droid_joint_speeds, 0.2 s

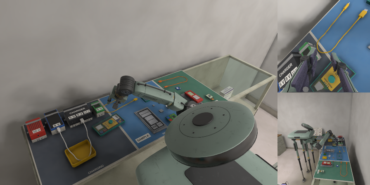R joints 63 108 -53 114 92 -97 100, 709 -14 112, 57 -2 -82, -57 -73 -38, 35. Torso joints 615. Base. Camera -51 387 833, 64 -48 -61, -56 -83 7

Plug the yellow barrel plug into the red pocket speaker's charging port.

[0.46, -0.15, 0.03, 0.14, -0.21, 0.03, 0.51, 0.71, -0.003, 0.000, 0.000, 0.00]
